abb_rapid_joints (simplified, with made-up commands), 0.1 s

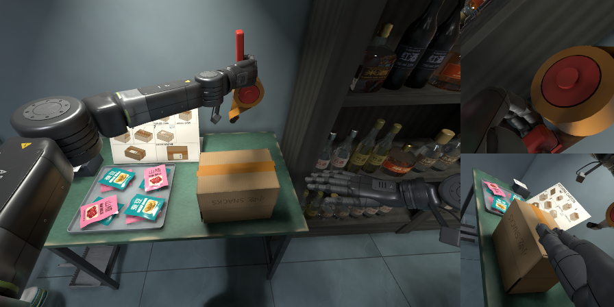R joints -3 68 2 118 105 -58 -43, 358 -271 1007, 9 27 -96, 47 84 28, 30, tips 56 104 75, 27 144 97, 4 154 102, -17 145 98, -40 123 85. L joints 93 16 -95 68 7 -22 -4, 742 -7 1214, 99 13 -3, -13 99 8, 16, tips 15 -30 124, 22 -61 125, 4 -60 125, -13 -57 121, -27 -57 109. Torso joints 369. Base. Head 2 43. Camera 77 0 1466, 72 3 -69, 4 -100 0
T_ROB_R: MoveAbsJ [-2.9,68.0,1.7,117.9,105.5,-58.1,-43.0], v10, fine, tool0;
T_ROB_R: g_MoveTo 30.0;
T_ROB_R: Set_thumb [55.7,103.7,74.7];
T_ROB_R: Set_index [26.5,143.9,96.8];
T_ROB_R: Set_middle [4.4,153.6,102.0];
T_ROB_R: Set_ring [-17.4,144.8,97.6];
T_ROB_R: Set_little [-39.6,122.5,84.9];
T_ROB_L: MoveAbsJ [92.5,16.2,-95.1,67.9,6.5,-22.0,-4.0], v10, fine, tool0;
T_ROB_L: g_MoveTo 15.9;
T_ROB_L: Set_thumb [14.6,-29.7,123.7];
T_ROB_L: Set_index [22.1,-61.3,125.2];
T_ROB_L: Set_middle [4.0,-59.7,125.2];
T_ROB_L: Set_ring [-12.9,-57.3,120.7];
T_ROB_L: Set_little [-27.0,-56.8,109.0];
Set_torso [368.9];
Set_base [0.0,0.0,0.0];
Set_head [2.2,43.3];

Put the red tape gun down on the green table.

T_ROB_R: MoveAbsJ [-2.9,67.9,1.6,117.8,105.5,-58.2,-43.1], v20, fine, tool0;
T_ROB_R: g_MoveTo 29.5;
T_ROB_R: Set_index [26.5,143.8,96.8];
T_ROB_R: Set_middle [4.7,152.9,101.9];
T_ROB_R: Set_ring [-17.4,144.9,97.5];
T_ROB_L: MoveAbsJ [92.3,17.6,-94.6,69.9,6.2,-23.6,-3.7], v80, fine, tool0;
T_ROB_L: g_MoveTo 0.7;
T_ROB_L: Set_thumb [19.2,-69.1,103.9];
T_ROB_L: Set_index [20.1,-40.3,116.2];
T_ROB_L: Set_middle [4.6,-50.7,120.9];
T_ROB_L: Set_ring [-11.9,-48.3,115.7];
T_ROB_L: Set_little [-27.0,-56.6,109.0];
Set_base [2.7,-1.5,-0.5];
Set_head [2.4,43.4];
